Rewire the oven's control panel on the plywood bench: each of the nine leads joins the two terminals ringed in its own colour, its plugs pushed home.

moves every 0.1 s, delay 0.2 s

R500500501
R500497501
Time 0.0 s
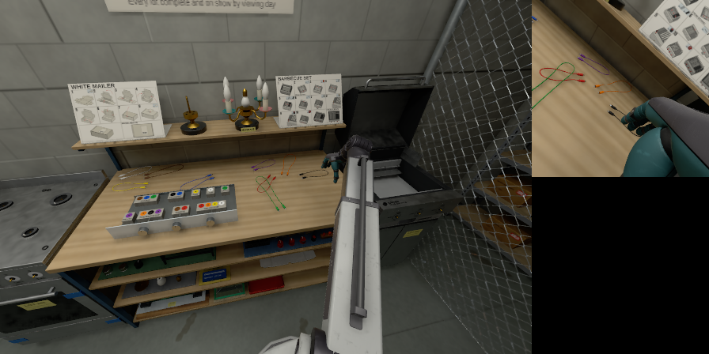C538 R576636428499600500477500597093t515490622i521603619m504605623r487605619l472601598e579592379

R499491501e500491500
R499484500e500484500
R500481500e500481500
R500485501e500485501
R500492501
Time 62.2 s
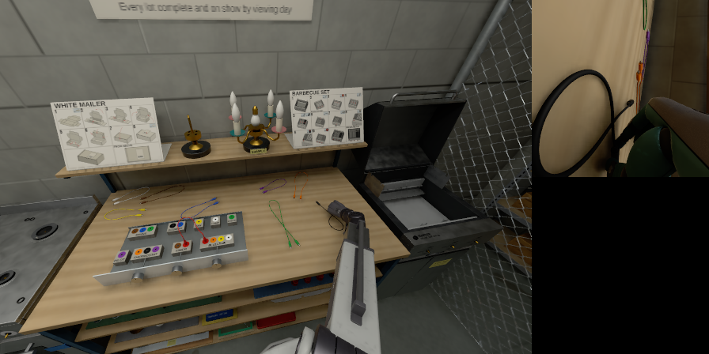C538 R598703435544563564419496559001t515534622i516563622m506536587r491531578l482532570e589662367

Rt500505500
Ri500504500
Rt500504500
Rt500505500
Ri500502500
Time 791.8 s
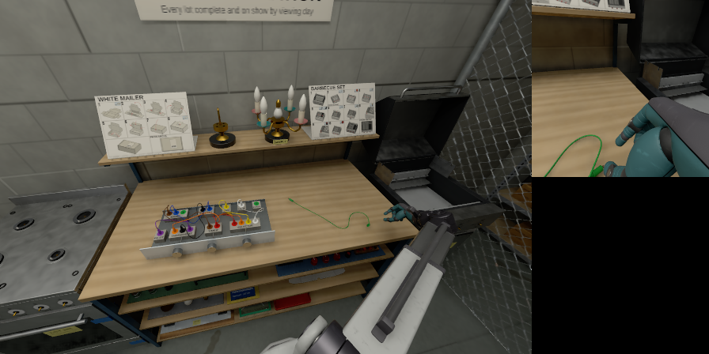C537 R641675403449582527542496591008t515528622i515567623m506536586r492531578l482532570e638634348

R442503528505480490500t500501500i500499500r499500500
R436503528506478489500t500502499i500499500
R435503526507478488500t501505498i501494499m500499498r500499497l501500498
R434503523508478488500t500498500i500499500m500500501r500500499l501500501
R432502521508477489500m500500501
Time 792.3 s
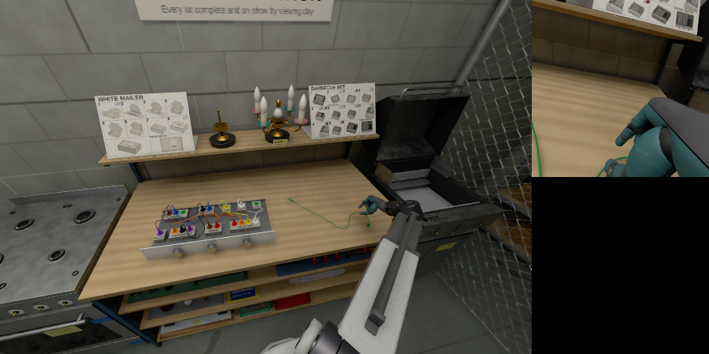C537 R611677416458589518505482598003t515532621i515565623m506536586r491531578l482532570e618635361

R432502518508477490500r500500501
R432502515509477490500
R431502512510477490500
R431502510511477490500
R431502507511478491500
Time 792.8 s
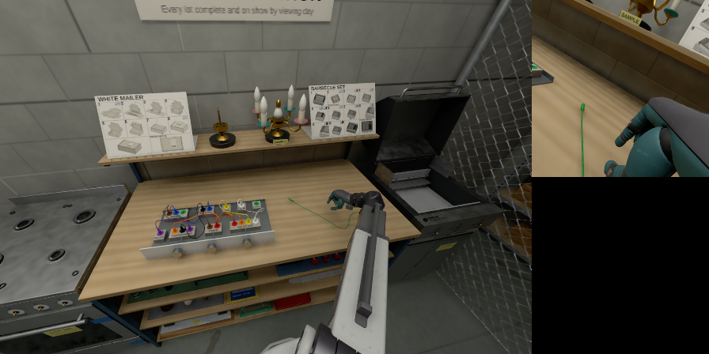C537 R579678424469593517464472589007t515529622i515566623m506536587r491531579l482532571e598636371

R432502504511478491500
R438502501511480492500
R446501499510482494500
R459501498508486496500l500501500
R472501499505491497500
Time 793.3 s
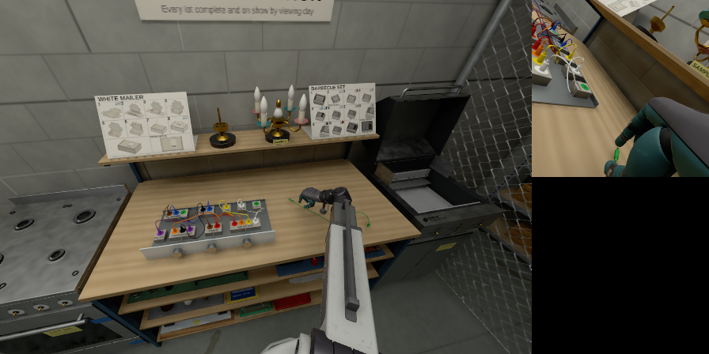C537 R545679427477594526429466562007t515529622i515566623m506536587r491531579l482532571e573637376

R486500500502495499500
R496500500
hold
hold
R500500501
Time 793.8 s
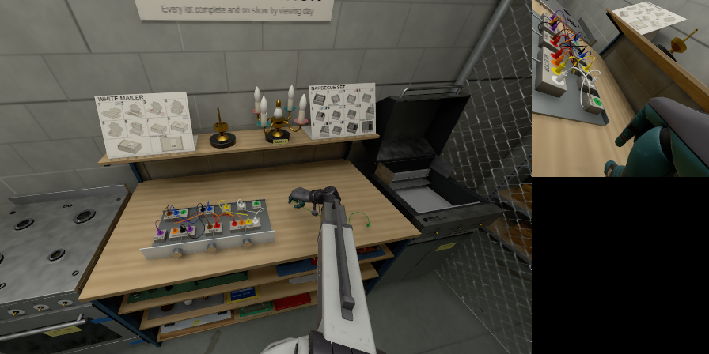C537 R534679426478593529421465550007t515529622i515566623m506536587r491531579l481532570e564638377

hold
B500498500
B500493500
B500485500
B499477500
B499470500
B499463500
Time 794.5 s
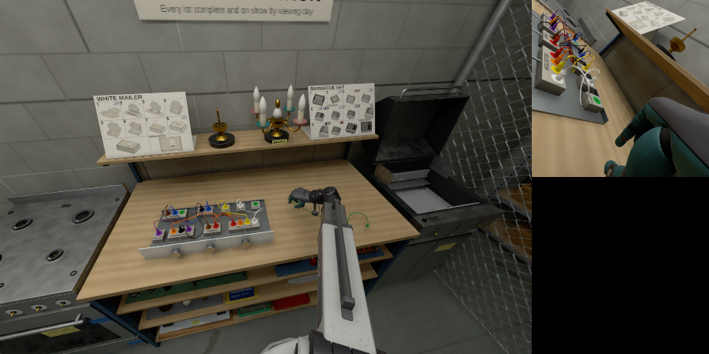C537 R536679427478593529421465550007t515529622i515566623m506536587r491531579l481532570e566638378

B499456501
B498450501
B498445500
B498441500
B499437501
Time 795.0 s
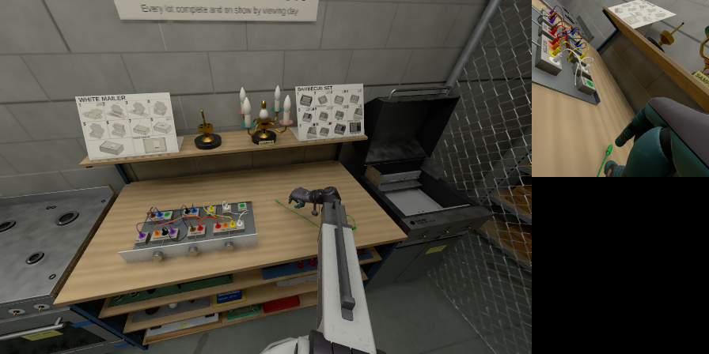C538 R538678429477593529421465550007t515529622i515566623m506536587r491531579l481532570e568637381

B499434501
B498432500
B498431500
B498431501
B498433501
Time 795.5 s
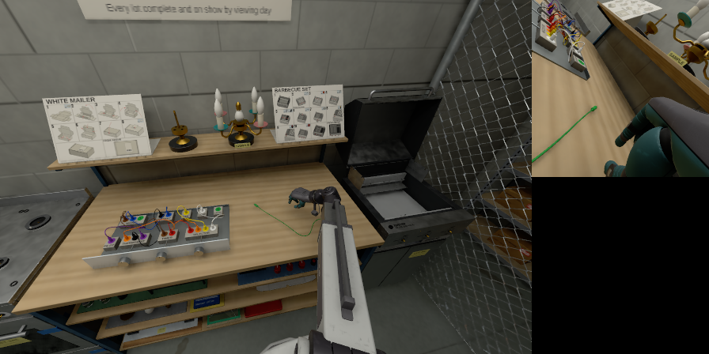C538 R544679426477593529421465550007t515529622i515566623m506536587r491531579l481532570e577638378

B498435501
B498438500
B498441500
B499445500
B499451501
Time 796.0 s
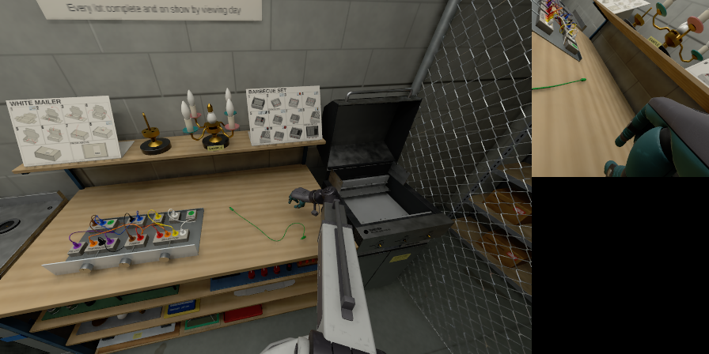C538 R540681424478593529421465551007t515529622i515566623m506536587r491531579l481532570e572640375

B499457501
B499464500
B499471500
B499478500
B499486500
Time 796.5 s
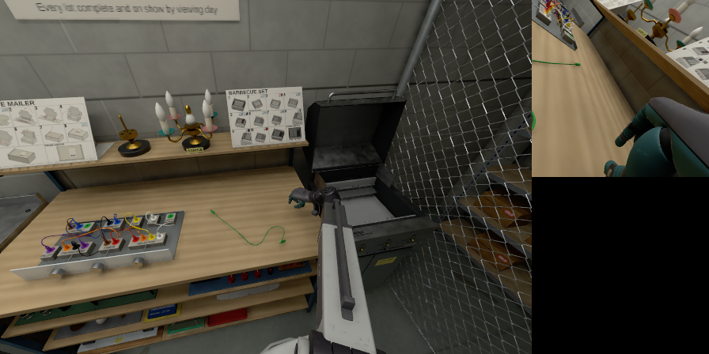C538 R536680425477593529421465550007t515529622i515566623m506536587r491531579l481532570e565639376

hold
hold
hold
hold
hold
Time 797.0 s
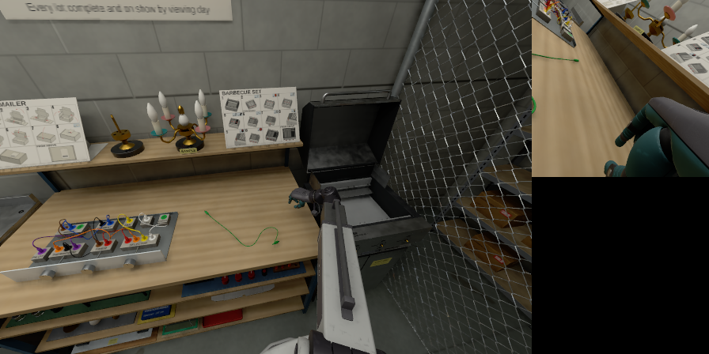C538 R533681425478593529421465551007t515529622i515566623m506536587r491531579l481532570e562640376

R486501506503495498500
R469503512507489496500
R453505516510484495500
R443505518512481495500
R438504517513480495500
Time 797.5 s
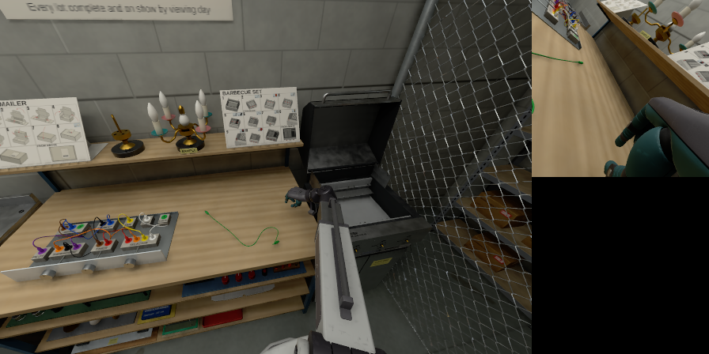C538 R529679427478592532417465543007t515529622i515566623m506536587r491531579l481532570e560638378

R436504515514480495500
R435505512515480496500
R435505509514480496500
R435504505514480497500
R436504503514481498500
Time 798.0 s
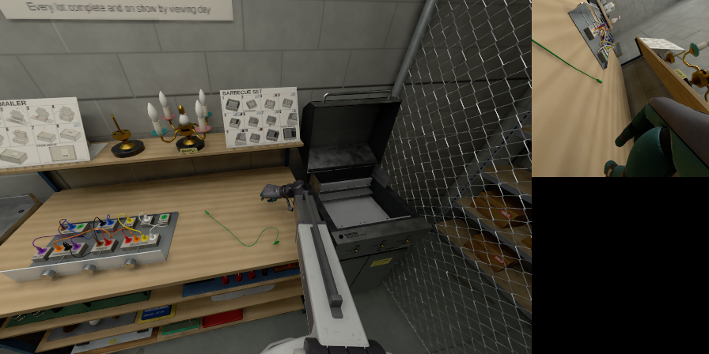C538 R493681436473584546405470498007t515529622i515566623m506536587r491531579l481532570e531642394

R435504501514482499500
R435504498514482499500
R436503495514482499500
R436503493514483500500
R436503490513483501500
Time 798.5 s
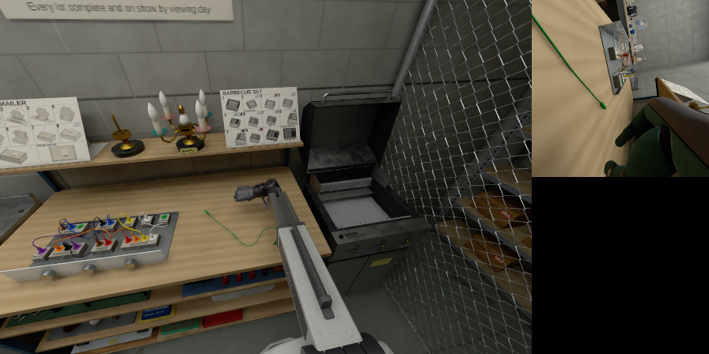C538 R461683438461574555409479463007t515529622i515566623m506536587r491531579l481532570e510644399

R438503488513483501500
R445505488512485501500
R455509489509488501500
R473514493505493501500
R489517497502497501500
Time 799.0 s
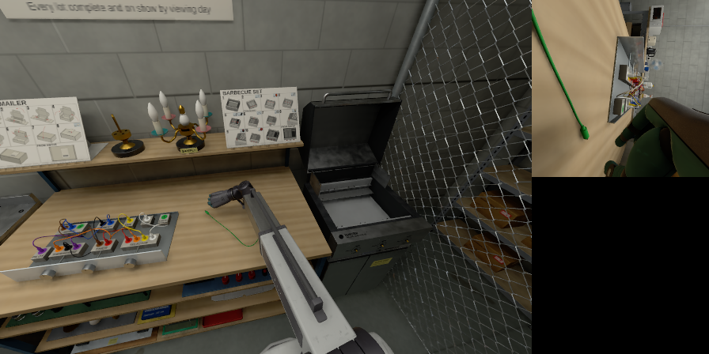C538 R427684433444560557425493434007t515529622i515566623m506536587r491531579l481532570e483648402

R499512499
hold
hold
hold
hold
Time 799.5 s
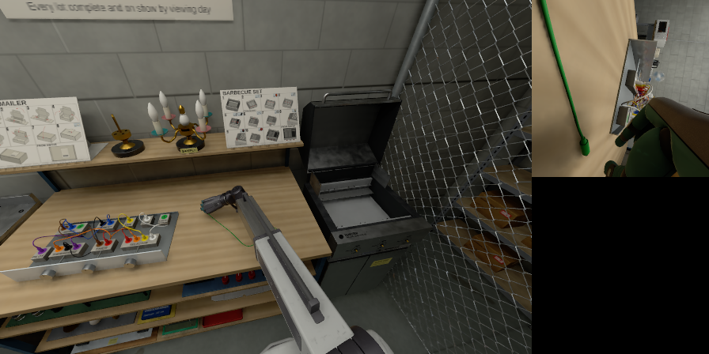C538 R420690430440557556430495429007t515529622i515566623m506536587r491531579l481532570e477654402

hold
R502500501
hold
R502500500
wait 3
R501507502501500500500
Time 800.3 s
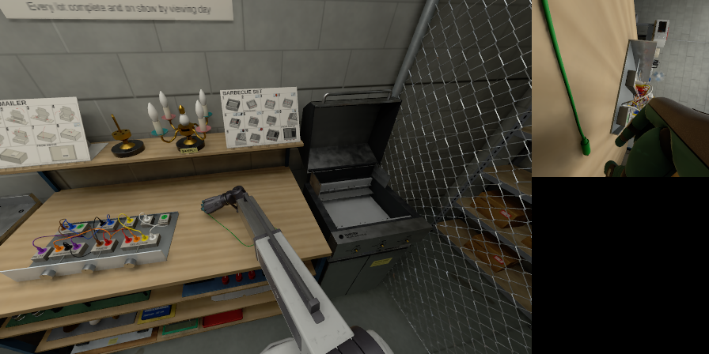C538 R420690430440557556430495429007t515529622i515566623m506536587r491531579l481532570e478654402

R501514503501499501500
R500517503
R500516503501499501500
R500514502
R501511501
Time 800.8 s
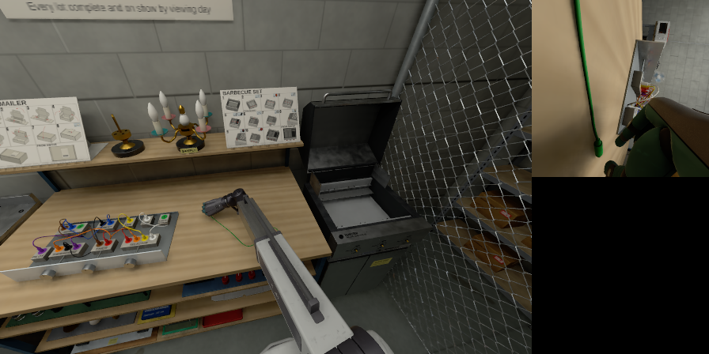C538 R420696431439556556431496428007t515529622i515566623m506536587r491531579l481532570e478659403

R501508500
R501506500
R500505500
R500504501
R501503501
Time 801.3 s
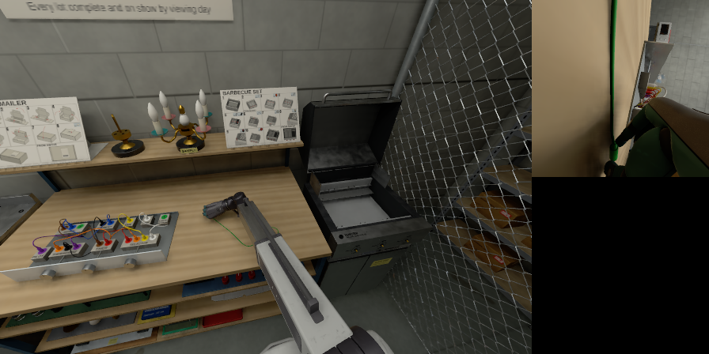C538 R420701431438555556431496428007t514529622i515566623m506536587r491531579l481532570e477664403

hold
Rt503500501
Rt504499501
Rt503501501i500498500
Rt503504500i501495499
Rt503505500
Rt503505500
Rt503506500i500501500
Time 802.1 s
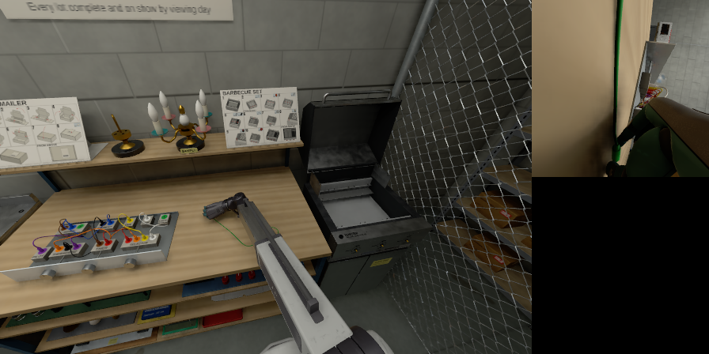C538 R420702432438555556431496428005t512530622i515564623m506536587r491531579l481532570e477665403

Ri500503501
Rt503506500
Rt503506500
Rt503506500i500498500
Rt502507499i500496499
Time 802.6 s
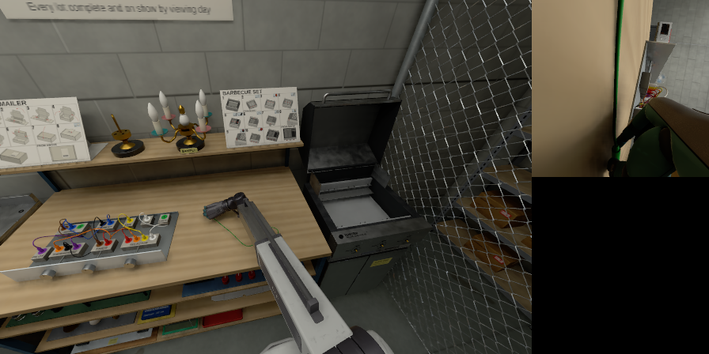C538 R420702432438555556431496428000t512536623i516564623m506536587r491531579l481532570e478665403

Rt503507499
Ri501496499
Rt503506497i500501500m500499499
Rt504512495i501495499m500498496r500499497l501499498
Rt505518492i502489498r500499496l502499496
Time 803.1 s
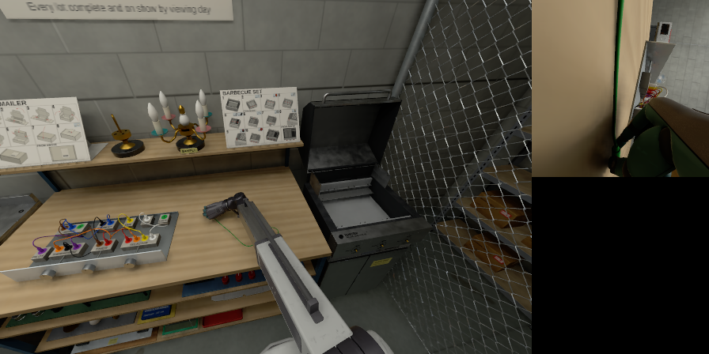C538 R420702432438555556431496428000t512538623i516562622m506537588r491531579l481532570e477665403

R500501500t504518492i502486496m500498496r500499496
Rt504517493m500498496r500499496l502500496
R500500500t503518493i502485496m500498496r500499496l502499496
R500498501m500498496r500499496l501499496
R501496501t503515494i502488497m500498496r500499496l501499496
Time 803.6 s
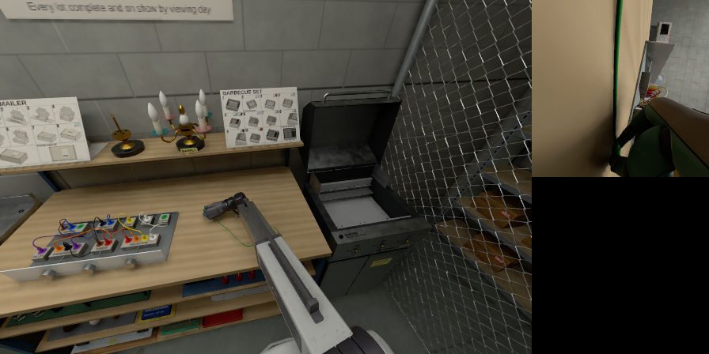C538 R420702432438555556431496428000t513540622i516562622m506536584r491530574l483531565e477665403

R501493500t502510497i501493499m500498496r500499496l501499496
R501491500t502508497i501495499m501498496r500499496l500500497
R501491501m501499496r500499496
R501494501t502509497m500499496r500500496l500501499
Rm500499496
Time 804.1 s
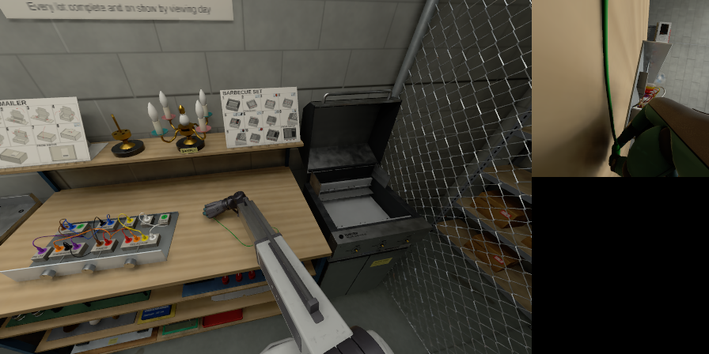C538 R420699431438555556431496428000t513540622i516562622m506535581r492528569l484530559e478662403

Rm500499496
Rm500499496r500501498
R500498501
R499486503m500499497r500501498
R497471504
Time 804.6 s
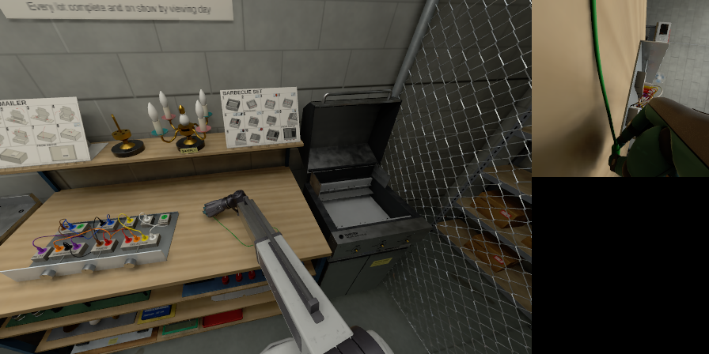C538 R420698432438555556431496428000t513540622i516562622m507534576r492529567l483531558e478661403

R499454502m500499497r500500497
R501441499499501500500
R501437495495504498500
R498439491490507495500t501510496i501492498
R495449489486511494500t501512496i501490498m500499498
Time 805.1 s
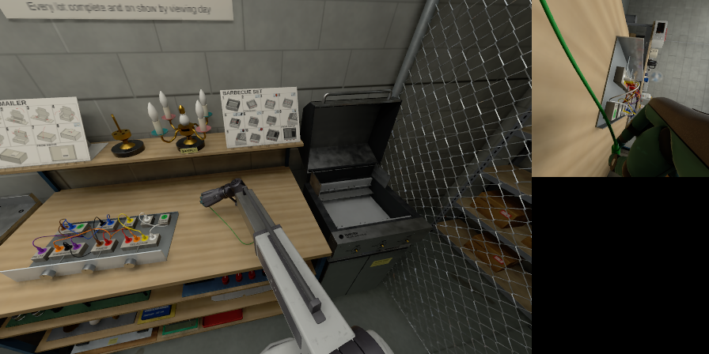C538 R419676432439557556430495429000t513540622i516562622m507533572r492529566l483531558e477645403

R493460488484514493500t502513495i502488497l501500500
R492469488483516493500t503515494i502486496
R493473488483518493500t503516494i502485496r500500497
R493477488484519494500t503511496i501491498
R493479489484520496500t502507498i500494499
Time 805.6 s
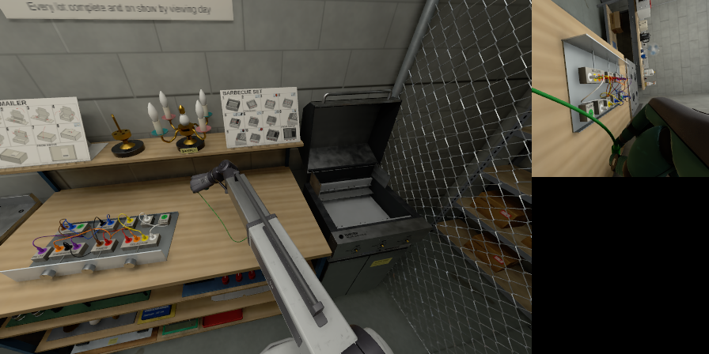C538 R416654425461578549414488450000t513541622i516562622m507533571r492529565l484531557e471618396

R493481490484521497500r499500499l500500501
R493482491485522497500t502508497i501493498
R492484490486522498500t502508497i501494499m501500500l500500502
R492486491486523499500t502509497i501493499
R492488492487524500500t502508498i501494499l501500501
